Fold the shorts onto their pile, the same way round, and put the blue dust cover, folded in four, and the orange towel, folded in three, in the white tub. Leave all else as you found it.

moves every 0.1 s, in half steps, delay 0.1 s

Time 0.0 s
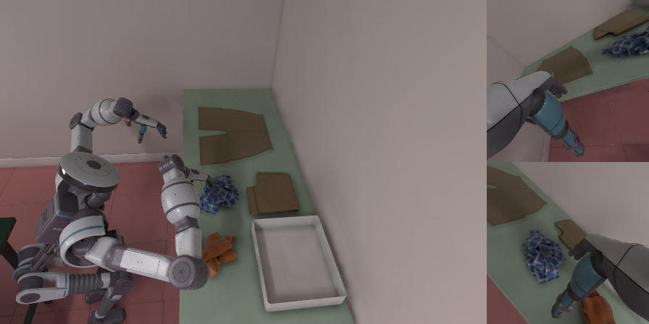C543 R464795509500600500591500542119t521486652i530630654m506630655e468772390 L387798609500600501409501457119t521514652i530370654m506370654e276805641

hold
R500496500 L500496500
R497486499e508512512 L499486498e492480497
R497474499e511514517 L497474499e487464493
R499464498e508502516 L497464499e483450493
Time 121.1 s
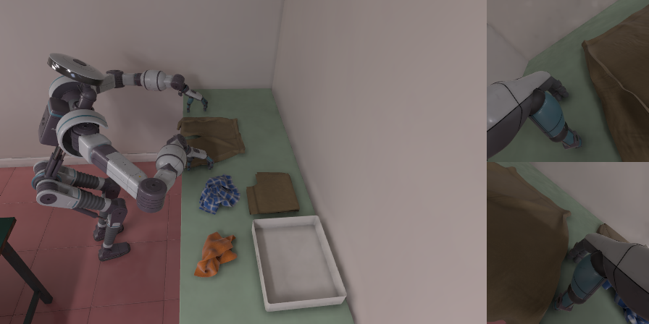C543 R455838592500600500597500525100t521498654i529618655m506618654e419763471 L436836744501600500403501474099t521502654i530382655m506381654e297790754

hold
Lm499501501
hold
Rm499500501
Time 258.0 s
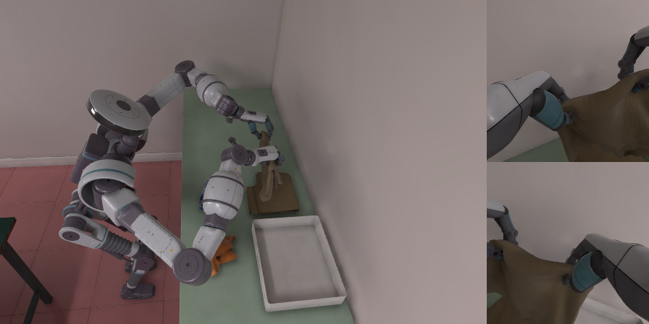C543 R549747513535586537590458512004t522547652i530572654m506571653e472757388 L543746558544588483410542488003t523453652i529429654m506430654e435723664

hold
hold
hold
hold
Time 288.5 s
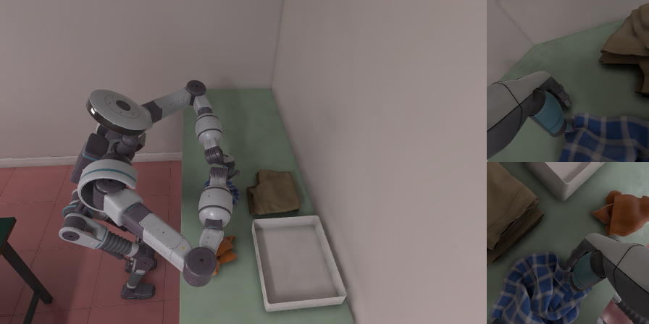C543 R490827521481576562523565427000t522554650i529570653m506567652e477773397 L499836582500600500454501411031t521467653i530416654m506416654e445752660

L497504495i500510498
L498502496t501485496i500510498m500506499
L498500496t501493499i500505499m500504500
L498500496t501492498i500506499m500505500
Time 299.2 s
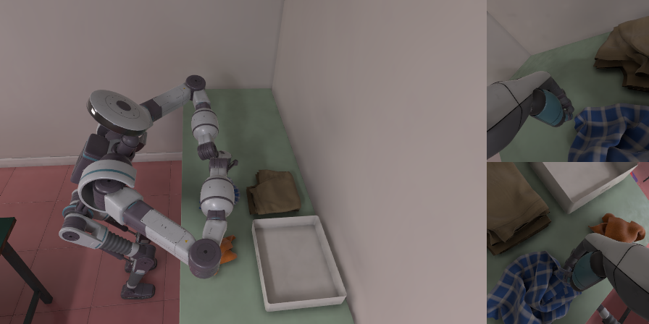C543 R490818519475583549539555426000t522554650i530570653m506567652e481766401 L494825577501600503443503418000t520448652i530434655m506436653e446743659

hold
L502500499500498500500t501500499i500501499m501499500
L503500501500494500500t500501500i500500499
L503502501500494500500t500506500i500495500m500495500
L504502500502494499500t500504500i500497500m500497500
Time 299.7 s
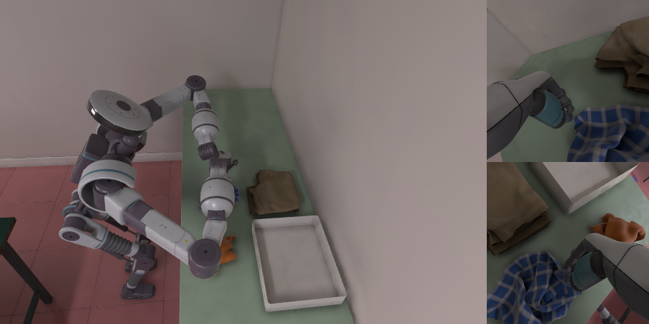C543 R490818519475583549539555426000t522554650i530570653m506567652e481766401 L494825577501600503445503417000t520450652i531434654m506435654e447744659

L504502500502492499500t501506500i500495500m500494500
L502504499500492500500t501502500i500498500m500497500
L502504499500494500500t501505500i500495500m500495500e506498495
L502504499500494500500t500502501i499498500e510486488
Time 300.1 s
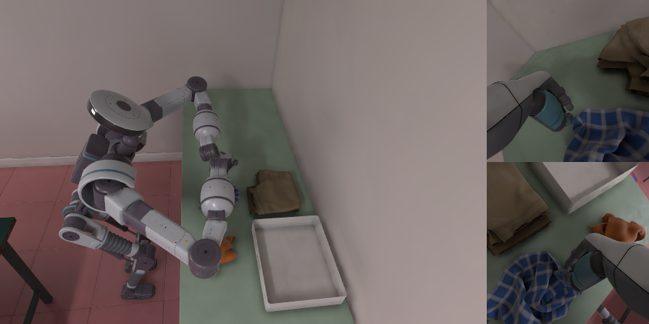C543 R491818519475583549539555426000t522554650i530570653m506567652e481766401 L494826577501600503449503414006t521455653i531429655m506429654e448745657

L502504499501492497500t500505501i499495500m500495501e508488494
L502506499502492499500t500502500i500498500m500498500
L503508501500494500500t500504500i500496500m500495500
L501508502500494500500t500501500i500499500m500499500
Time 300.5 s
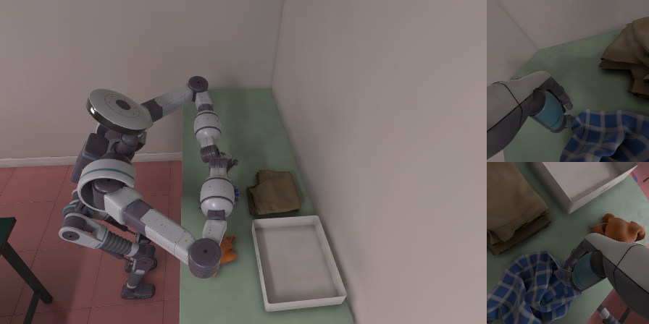C543 R490818519475583549539555426000t522554650i530570653m506567652e481765401 L495827577502600504454504411014t521459653i530425655m506425654e450743655

L501506502500494500500t500503500i500497500m500496500e507494492
L500508500500494500500t500501500i500499500m500499500e510488488
L499514498t500504500i500496500m500496500e507494492
L499520498t500501500i500499500m500499500
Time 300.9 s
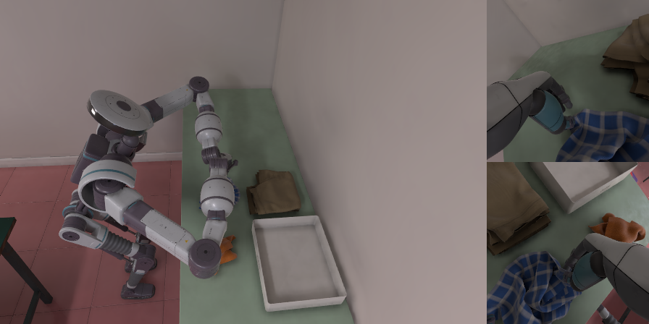C543 R491818519475583549539555426000t522554650i530570653m506567652e481766401 L495829577502600504458504409020t521462653i530422654m506421654e451743654

L500528500t500504500i500496500m500496500
L498532501t501507500i500494500m500494500
L501520502t501510500i500490500m500491500
Lt500509500i500491500m500491500
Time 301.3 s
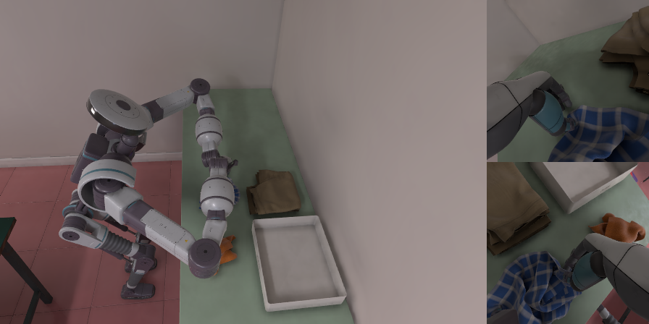C543 R491818519475583549539555426000t522554650i530570653m506567652e481766401 L495834577501600504458504410032t521468653i530416654m506416654e452745653

L500502500t500506500
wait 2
L500500500
hold
L500502500
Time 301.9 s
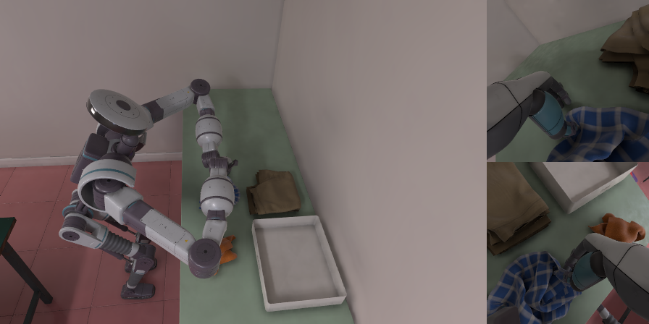C543 R491818519475583549539555426000t522554650i530570653m506567652e481766401 L495835577502600504458504409047t521475653i530409654m506408654e452746653

L500504500
L500506500
L500506500
L500506500
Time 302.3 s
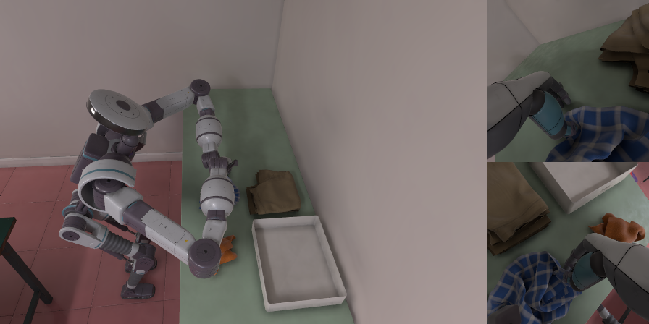C543 R490818519475583549539555426000t522554650i530570653m506567652e481766401 L495836577502600504458504409047t521475653i530409654m506408654e453746653

L500506500
hold
hold
L499506503502500499500t500501500
hold
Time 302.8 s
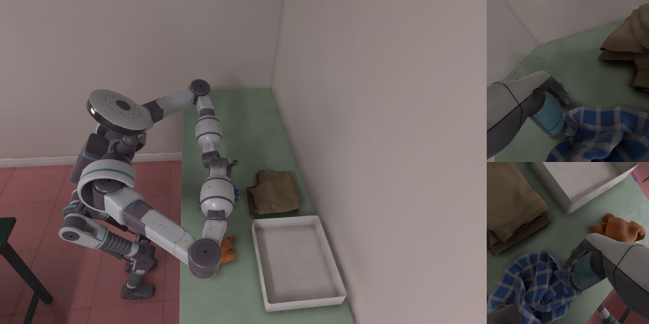C543 R490818519475583549539555426000t522554650i530570653m506567652e481766401 L495836577502600503458504409047t521475653i530409654m506408654e452747653

L500506500t500501501
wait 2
Lt500502500
Lt500499500i500501500m500501500
Lt500498500
L497506499t501493499i500503500m500502500
L496506497t500498500i500502500m500502500
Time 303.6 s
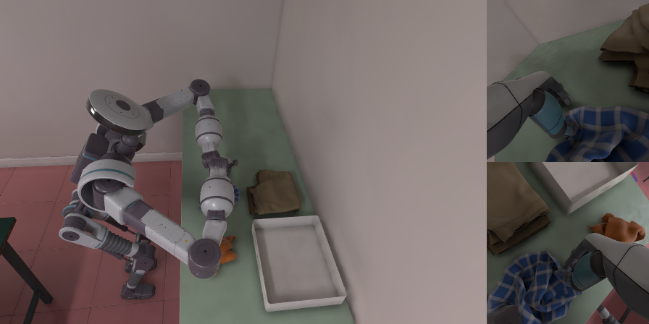C543 R490818519475583549539555426000t522554650i530570653m506567652e481766401 L495836577502600503458504409045t521475653i530409654m506409654e452747653

L498506496t500497500m500501500
L498504496t500490498i500506499m500503499
L498504496t500499500i500502500m500502500
L498504496t500498500i500504500m500504500
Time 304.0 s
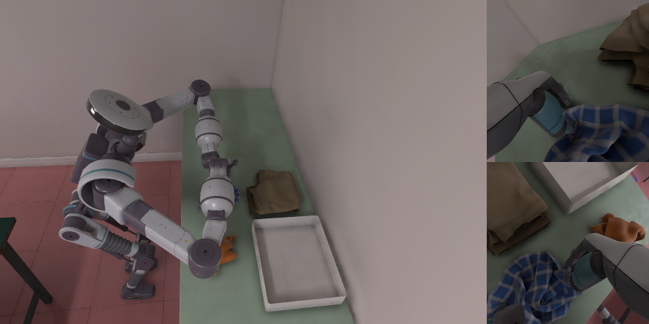C543 R490818519475583549539555426000t522554650i530570653m506567652e481766401 L494836576502600503458504409035t522468652i530414654m506412654e453747653

Lt500499501i500503501m500504501
L498504496i500504500m500504500
L498504496t500501501i500501500m500501500
L498504496t501493498i500506498m500503499
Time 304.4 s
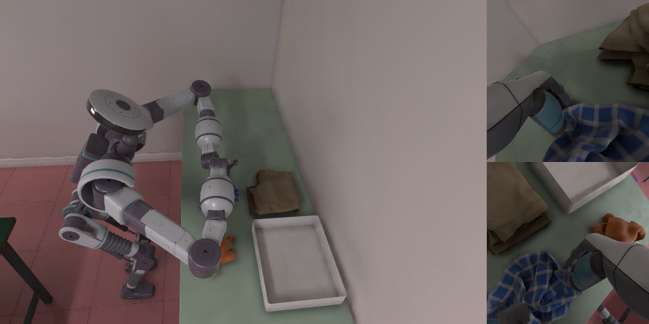C543 R490817519475583549539555426000t522554650i530570653m506567652e481766401 L494836575502600504458504409028t521465653i530418655m506416654e454747652

L497504495t500501500i500503500m500502500
Lt500499501i500503501m500504501
L498502496i500502501m500504501
L497502495t500500501i500503500m500505500
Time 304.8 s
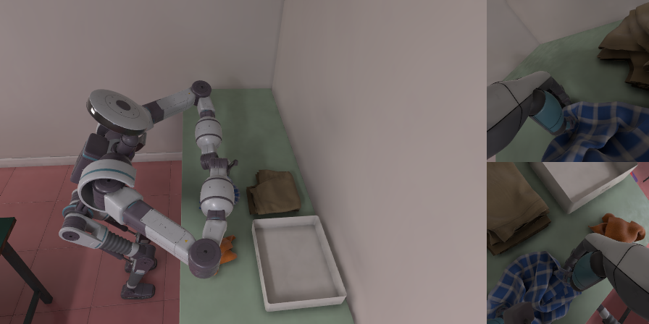C543 R490818519475583549539555426000t522554650i530570653m506567652e481766401 L494836574502600504458504409021t522462652i530421655m506419655e454747652

L497504495t500498501i500504500m500505500
L497504495t499498501m500504500
L497504495t499500500i500503499m500502499
L498506496t501490497i500509497m500505498
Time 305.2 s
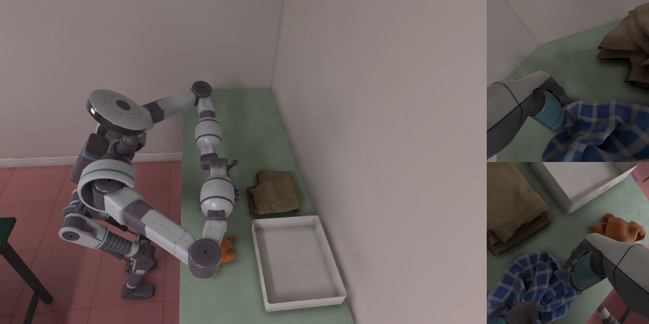C543 R490818519475583549539555426000t522554650i530570653m506567652e481766401 L493836573502600504458504409012t522457653i530425655m506425655e455748651

L498506496t502482494i500514495m500508497
L498504496t502480493i499514495m500508497
L498502496
L497502495i499511496m500504499
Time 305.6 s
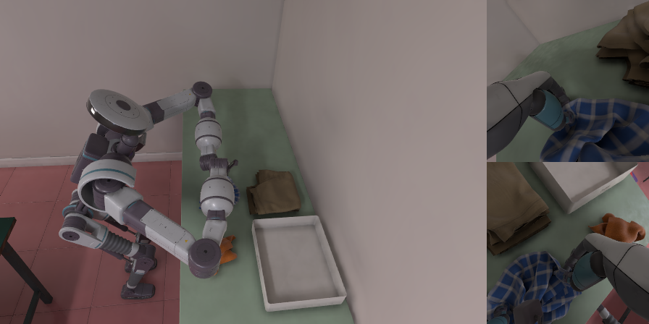C543 R490818519475583549539555426000t522554650i530570653m506567652e481766401 L493836573502600504458504409000t522449651i529432653m506431652e455748650

L497504495t502485494i500512496
Lm501504499
Lt502485494i500513495
L500506500t502484494m500504498
hold
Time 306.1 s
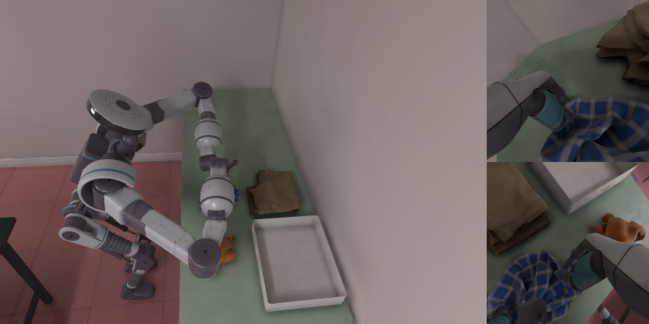C543 R490817519475583549539555426000t522554650i530570653m506567652e481766401 L492837572502600504458505409000t522449650i529432653m506433652e456748650

hold
L500504500i500513495
Lm501504499
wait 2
R502494499497496499500 L500492500500504500500t502484494i499514495
R501488497496492497500 L499476503498508501500
R501482497495488498500 L499456507498512501500
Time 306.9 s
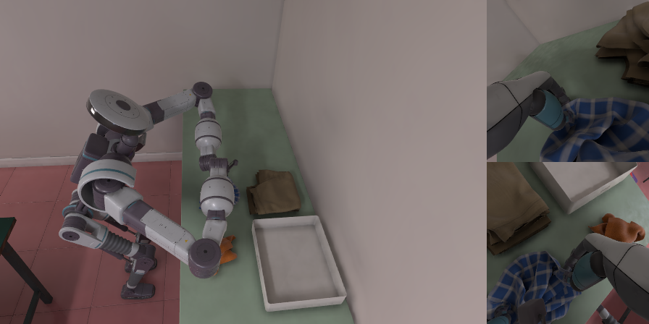C543 R491817519474584549540555426000t522554650i530570653m506567652e481765401 L492836572502600504457505410000t522449651i530432653m506434652e456748650

R499478498492484497500 L500444509498516501500t502483493m500504498
R501474497491480496500 L499442512498520501500e467460528
R503474496492478493500e507488505 L498446514498522501500e463458530
R503474496493478490500e506458504 L497450517500522500500m500504498
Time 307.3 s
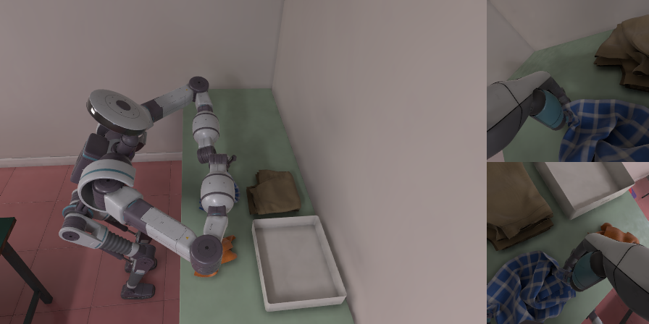C543 R491813518471587541550550429000t522553650i530569653m506567652e483762403 L492825574502600503447503416000t522449651i530433654m506434652e450741655

R503474496493478490500e505436502 L498454519498520501500
R503474496491476491500e504446504 L496460522498520501500
R504476498491476491500e504466503 L496464527498520501500i499514494
R504478498493478490500e502460504 L494466528498520501500
